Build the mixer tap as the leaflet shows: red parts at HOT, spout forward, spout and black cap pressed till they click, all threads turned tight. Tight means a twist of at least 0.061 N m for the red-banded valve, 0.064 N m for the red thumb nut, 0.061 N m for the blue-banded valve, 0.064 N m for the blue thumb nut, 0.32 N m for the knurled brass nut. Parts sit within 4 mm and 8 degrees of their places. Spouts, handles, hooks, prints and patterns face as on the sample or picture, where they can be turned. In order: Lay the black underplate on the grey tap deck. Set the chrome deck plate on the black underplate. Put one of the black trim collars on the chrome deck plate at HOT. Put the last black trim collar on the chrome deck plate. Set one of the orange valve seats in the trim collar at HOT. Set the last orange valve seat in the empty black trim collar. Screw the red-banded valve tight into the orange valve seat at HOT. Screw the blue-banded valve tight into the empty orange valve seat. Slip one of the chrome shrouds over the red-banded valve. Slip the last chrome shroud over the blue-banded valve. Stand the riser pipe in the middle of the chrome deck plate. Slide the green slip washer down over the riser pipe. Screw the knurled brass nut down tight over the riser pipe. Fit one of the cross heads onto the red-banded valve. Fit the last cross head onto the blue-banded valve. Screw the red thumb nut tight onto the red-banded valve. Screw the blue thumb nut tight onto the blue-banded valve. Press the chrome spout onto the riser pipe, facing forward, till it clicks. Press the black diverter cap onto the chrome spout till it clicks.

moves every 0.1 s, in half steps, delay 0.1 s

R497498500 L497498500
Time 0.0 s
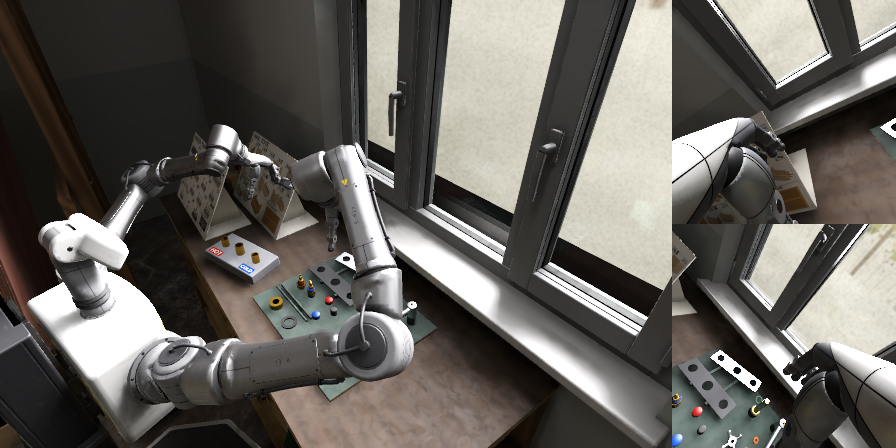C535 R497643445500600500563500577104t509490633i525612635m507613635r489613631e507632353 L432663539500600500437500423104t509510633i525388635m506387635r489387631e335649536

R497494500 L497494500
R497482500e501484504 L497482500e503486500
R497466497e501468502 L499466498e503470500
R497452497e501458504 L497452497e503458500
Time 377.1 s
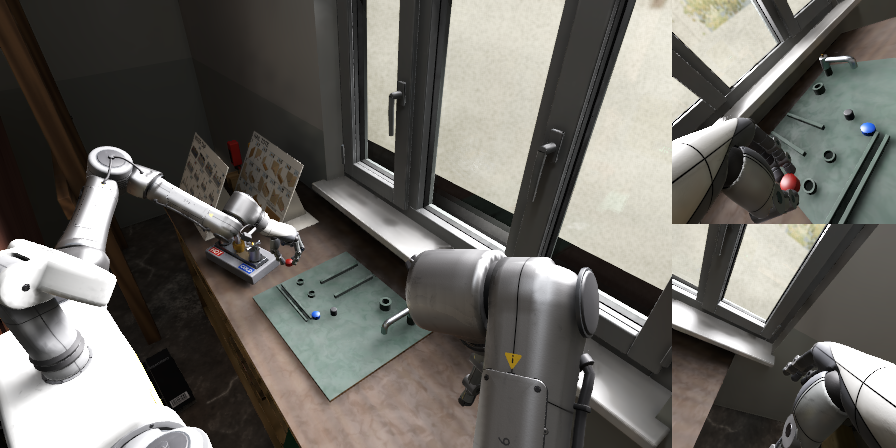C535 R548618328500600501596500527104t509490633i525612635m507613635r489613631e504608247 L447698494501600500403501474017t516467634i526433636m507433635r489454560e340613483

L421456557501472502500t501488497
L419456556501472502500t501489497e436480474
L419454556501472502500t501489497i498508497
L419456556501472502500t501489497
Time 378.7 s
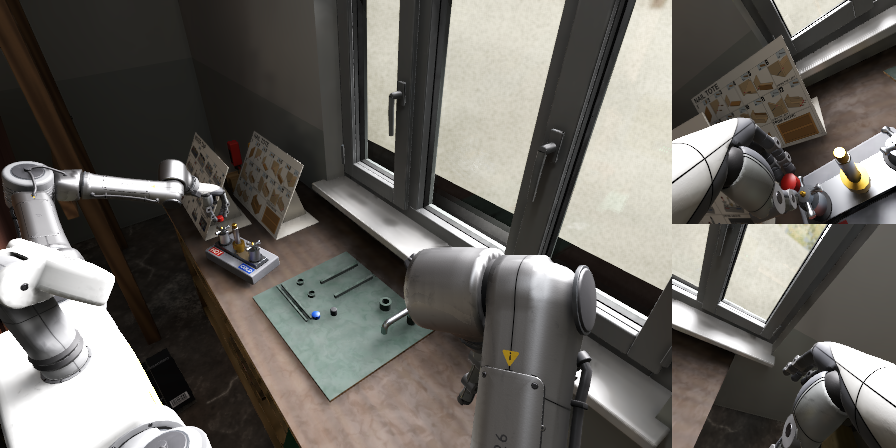C535 R548618328500600501596500527104t509490633i525612635m507613635r489613631e504608247 L388689537500600500445500417017t516467634i526433636m507433635r489453560e304614467

L497514499t501492498i498506498m500503499
Lt501492498
L499498498500500500500t501492498
Lt501491498m500502499
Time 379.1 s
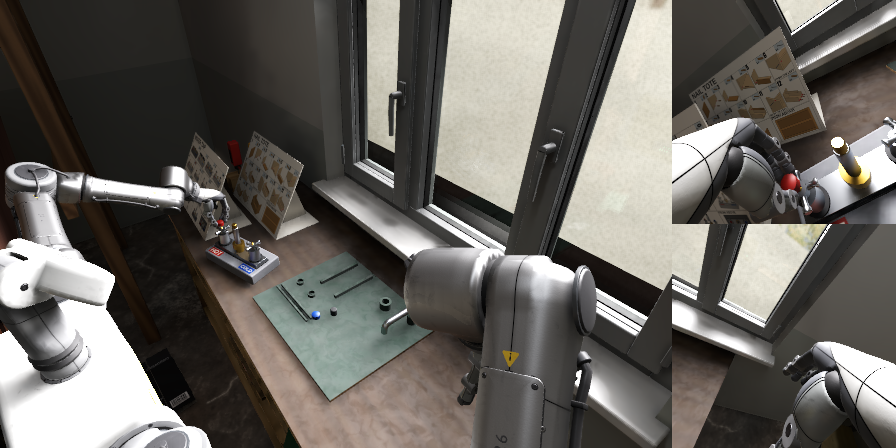C535 R548618328500600501596500527104t509490633i525612635m507613635r489613631e504608247 L388692538500600500445500416018t516467635i526433636m507433635r489453560e304615467

L499500498
L501504497499500498500e505494502
L500508496498500496500
L499508498498500496500
L497508499
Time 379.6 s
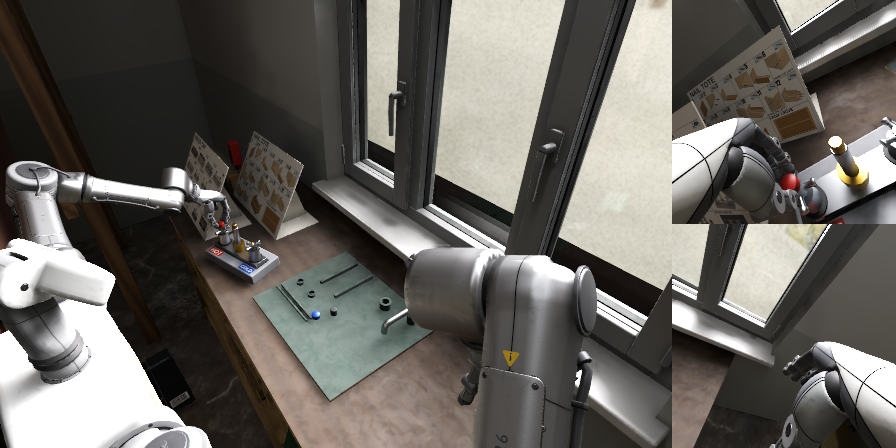C535 R548618328500600501596500527104t509490633i525612635m507613635r489613631e504608247 L388694537502600499445500416018t516467635i526433636m507433635r489453560e304614467

L499504498
L499504498
L499504498
hold
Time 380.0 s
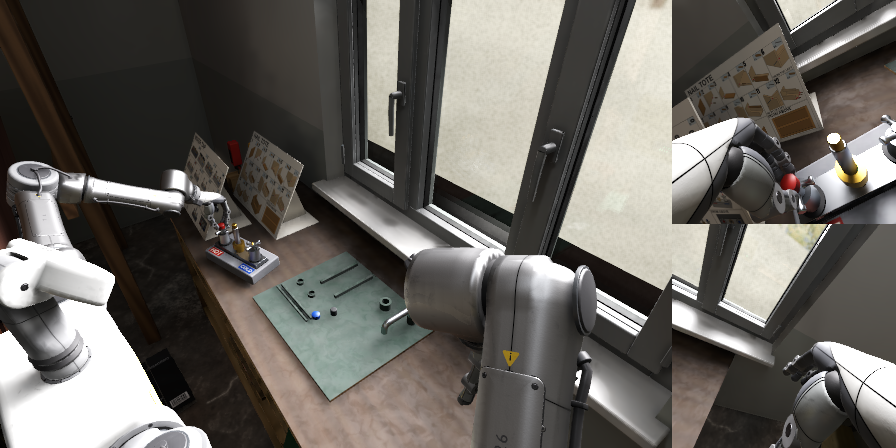C535 R548618328500600501596500527104t509490633i525612635m507613635r489613631e504608247 L388695537502600499445500416018t516467635i526433636m507433635r489453560e304614468

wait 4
L501498497
hold
hold
L501500497501514502500
L501500497503528505500
L498500496503544505500t501491497
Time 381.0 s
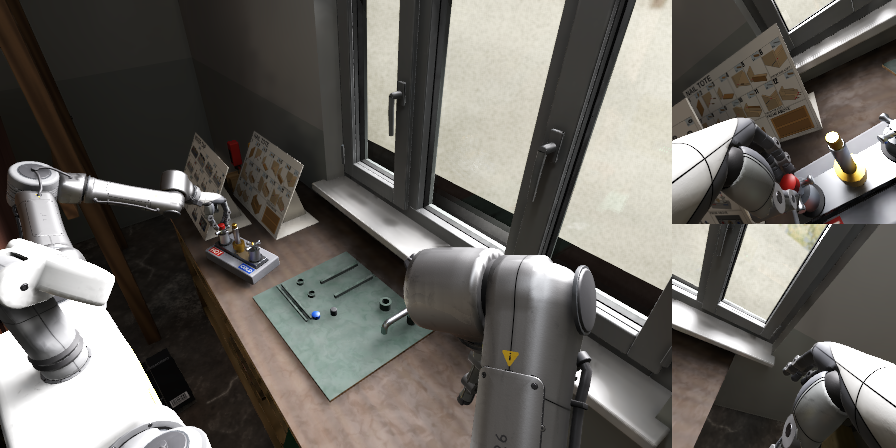C535 R547617328500600501596500527104t509490633i525612635m507613635r489613631e504608247 L388695537500600500437500422018t516467635i525433636m507433635r489453560e305614468

L498500496501558502500t501489497i499507498m500503499
L497500499500564500500t501491497
L499500498500566500500t501490498m499504499
L499500498498568501500t501489497i499508498e530514523
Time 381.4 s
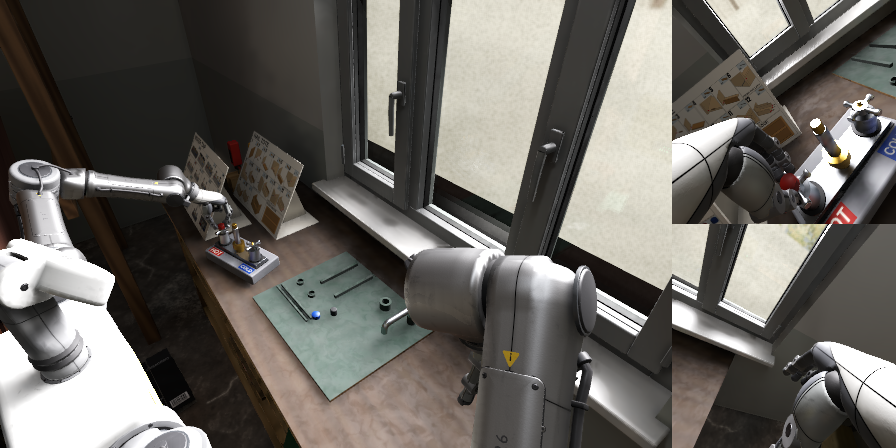C535 R547618328500600501596500527104t509490633i525612635m507613635r489613631e504608247 L388695537500600500412500453018t516467634i526433636m507433635r489453560e308613470

L498498496498572501500t501488497
L498500496498582501500t501488497
L500500496498596501500t501489497
L500498496497604499500t500489497
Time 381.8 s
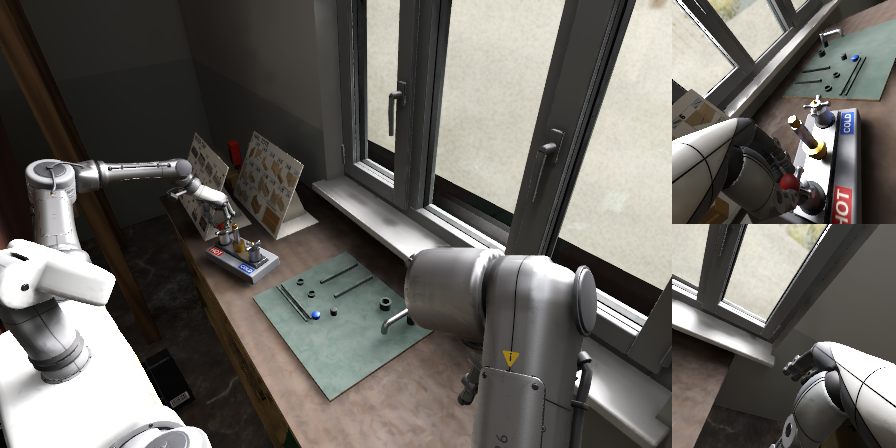C535 R547617328500600501596500527104t509490633i525612635m507613635r489613631e504608247 L388695537499600501400499509017t516467634i526433636m506433635r489453560e318618477

L500498496497608499500t500488497
L500500496500608500500t500488497
L500500496501608502500t501488497e618534535
L498500496500606504500t501488497
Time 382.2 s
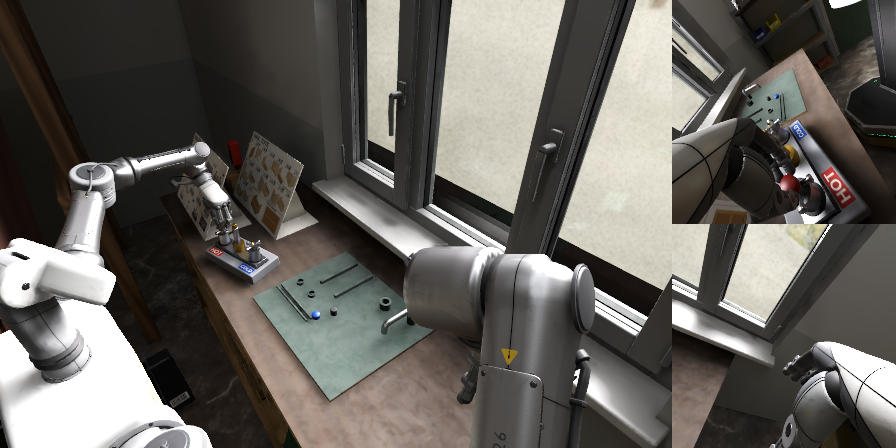C535 R547617329500600500596500527104t509490633i525612635m507613635r489613631e504608247 L388695537502600501438501578017t516468635i526434636m506434635r489453560e339627486

L498498496500606504500t500487497e609522517
L498500496500606504500t500487497
L498498496502606504500t500487496i499506498e563506506
L498498496502574504500t500487496
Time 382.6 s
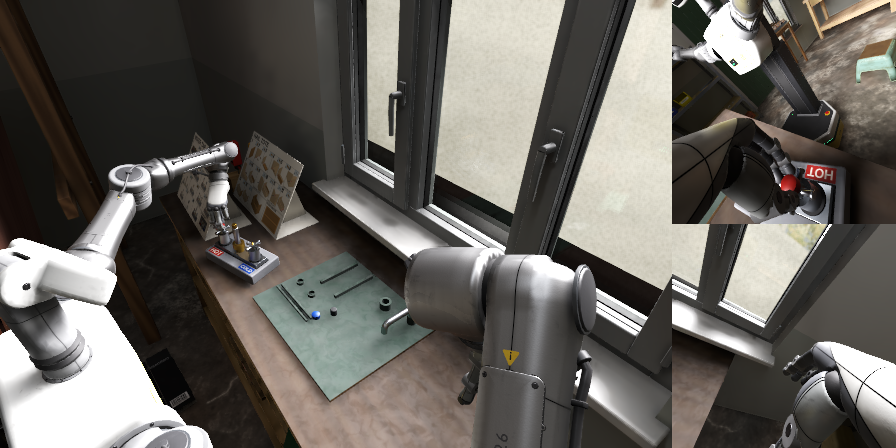C535 R548618328500600500596500527104t509490633i525612635m507613635r489613631e504608247 L389695537502600500512500599017t515468635i526434636m506434635r489453560e356629488

L498498496500532504500t500487496
Lt500487496
Lt500487496m501501499
Lt500488497
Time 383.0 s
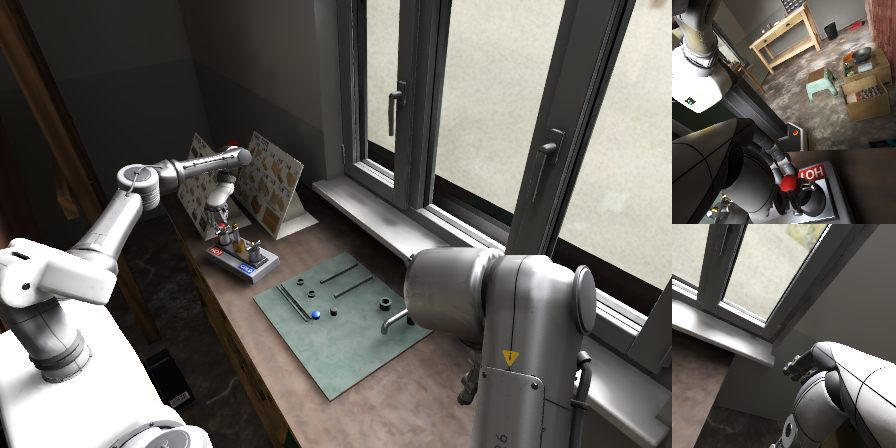C535 R547618328500600501596500527104t509490633i525612635m507613635r489613631e504608246 L389695537500600499536501593018t515468634i526435635m507434635r489453560e357630488

L499498498503502501500t500495499i500502499m500501500
L500496500503506501500t500500501i500499500m499500500
L501496502t500501500m499500500
Lt500501500m500499500
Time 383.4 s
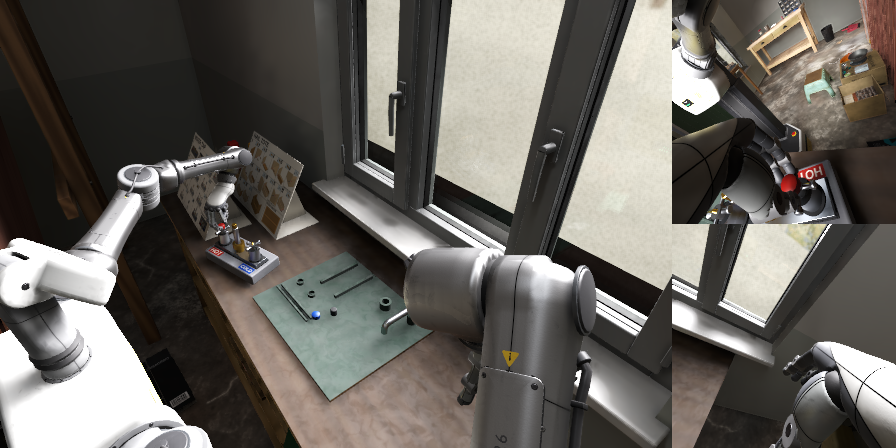C535 R547617328500600501596500527104t509490633i525612635m507613635r489613631e504608247 L389695537500600499538500592020t515469635i526432636m506433635r489453560e358630488

L498498501501486502500i499500500m500499500
L497498499501466502500t500502500i499499500m500498500e505500497
L497498499503440501500t499505500i499494500m500494500r500501502
L497498499502416499500t499506500i500491499m500492500r500502505
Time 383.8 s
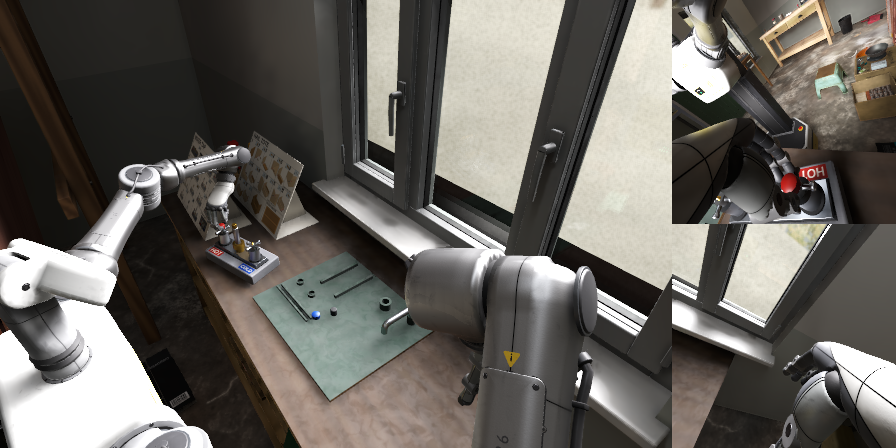C535 R548618328500600501596500527104t509490633i525612635m507613635r489613631e504608247 L389695538499600501506499600028t515473635i526428636m506429635r489454562e357629488

L496498497499402498500t499503500i500493499r500501506e446490495
L496496497499400498500i500497500m501497500r500501506
L496496497502400499500i500501500r500501505
L496496497502398499500r500502504e399470477
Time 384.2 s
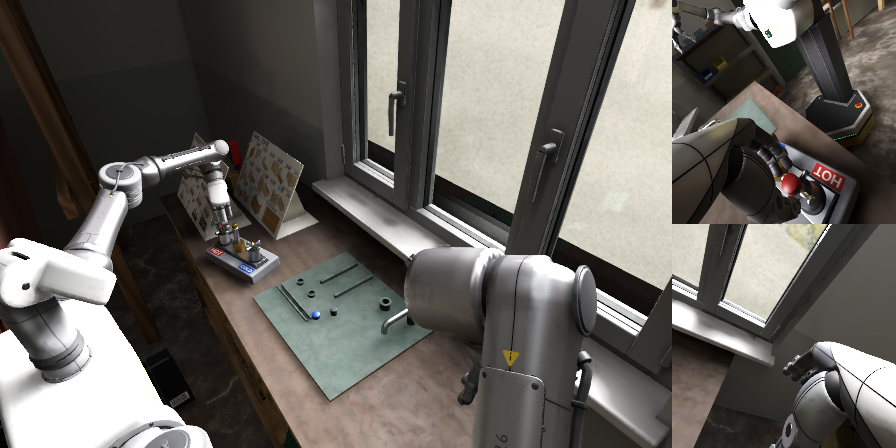C535 R547618328500600501596500527104t509490633i525612635m507613635r489613631e504608246 L389695538498600501436499577034t514474635i526424635m507424635r489456569e341626486

L498496496501398497500i500501500r500501503
L498498496501400497500
L496498497501400497500e411466457
L497498499502400499500
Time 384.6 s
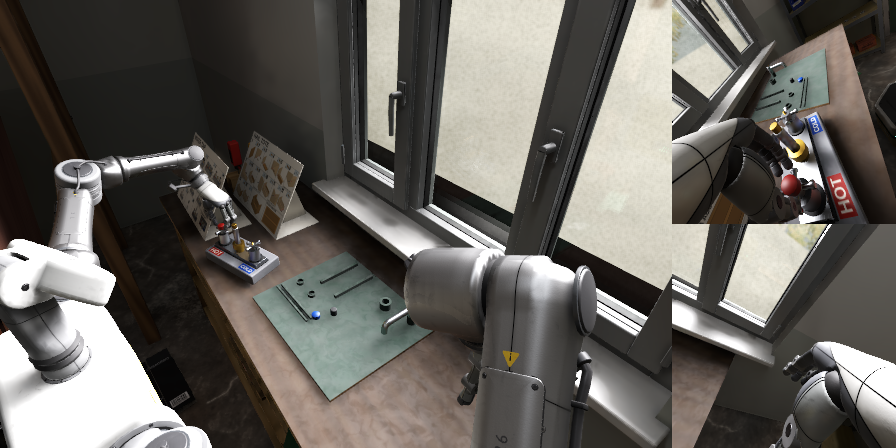C535 R547617328500600501596500527104t509490633i525612635m507613635r489613631e504608247 L389695538498600500402498521034t514474635i526424635m507424635r489456571e320618478

L498498496502408499500
L500498496503422496500
L499498498504428498500
L499498498504432498500
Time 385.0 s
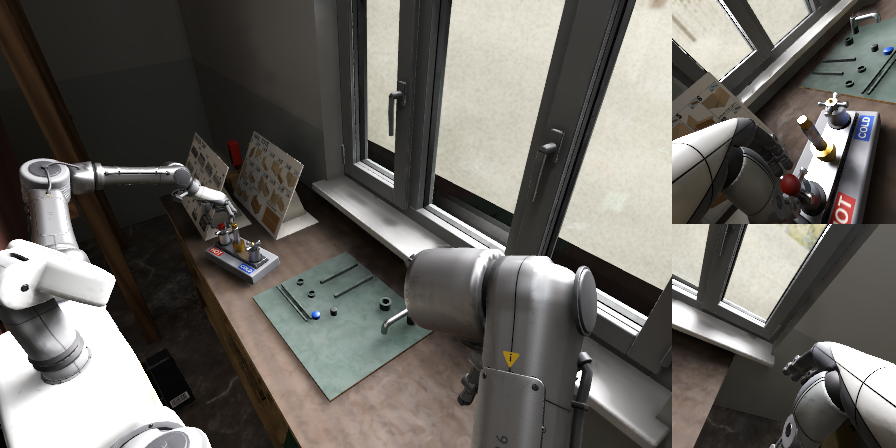C535 R547618328500600501596500527104t509490633i525612635m507613635r489613631e504608247 L388695538498600499409498459034t514474635i526424635m507424635r489456571e308615470

L502498495504434498500
L504498494502434499500
L503498496502426499500
L501498497504418498500
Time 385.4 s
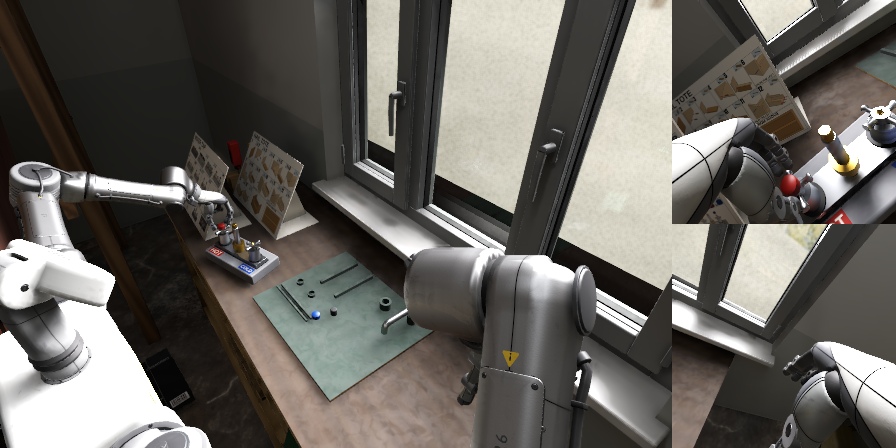C535 R547617328500600501596500527104t509490633i525612635m507613635r489613631e504608247 L389695537499600499441498419034t514474635i526424635m507424635r489456571e305615469

L501498497504412498500e530496519
L502498499502404499500
L502498499501400502500
L499500498501400502500
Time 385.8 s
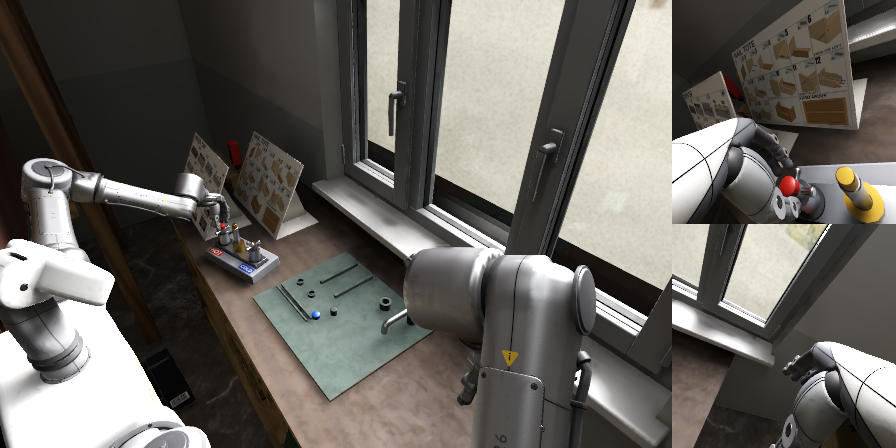C535 R548618328500600501596500527104t509490633i525612635m507613635r489613631e504608247 L389695538501600500518500402034t514474635i526424635m507424635r489456571e314615474

L499498498501400502500e589492539
L499498498499400503500
L499498498499400503500
L498500496499400503500e598502527
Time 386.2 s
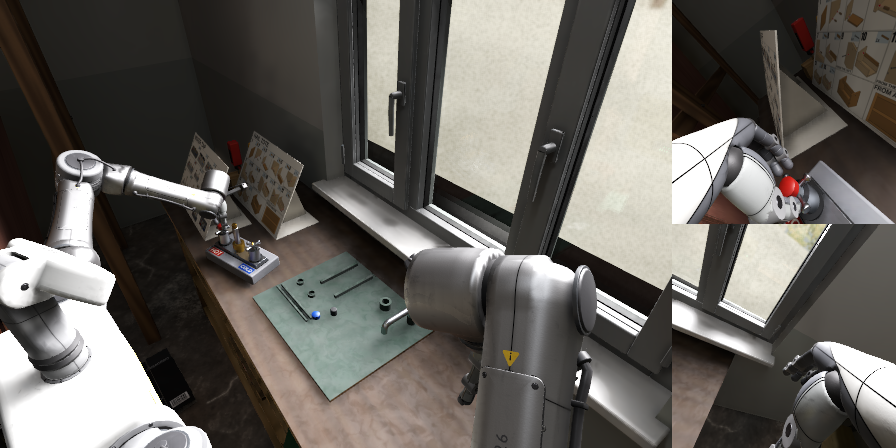C535 R548618328500600501596500527104t509490633i525612635m507613635r489613631e504608247 L389695538501600501580500440034t514474635i526424635m507424635r489456571e332614481

L500498496499422503500
L502496495498462501500
L498498496498490501500
hold
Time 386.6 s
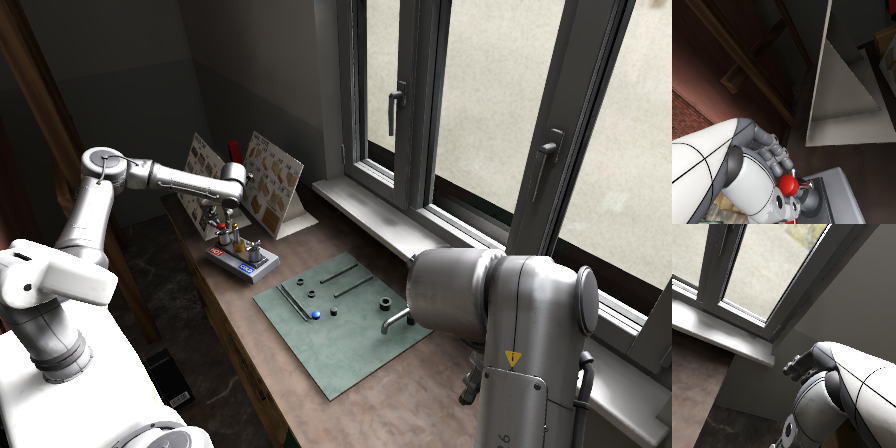C535 R548618328500600501596500527104t509490633i525612635m507613635r489613631e504608247 L389695538500600501593500463034t514474635i526424635m507424635r489456571e341614483

hold
L498500496498502501500t501495500i500503500m500503500
L496502496t501493500i500505500m500505500
L496500497500506500500i500505500
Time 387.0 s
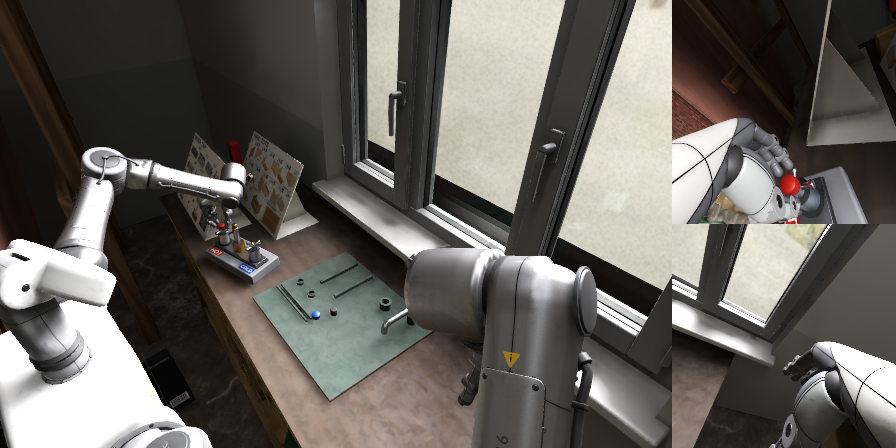C535 R548618328500600501596500527104t509490633i525612635m507613635r489613631e504608247 L389695537499600500593500463027t515471635i526427635m507427635r489456571e341614483

L497498499500508500500t501495500i500505500m500505500
L497498499500514500500t500499500i500505500m500505500
L497500499500526500500i500505500m500505500
L497500499499556498500i500505500m500501500
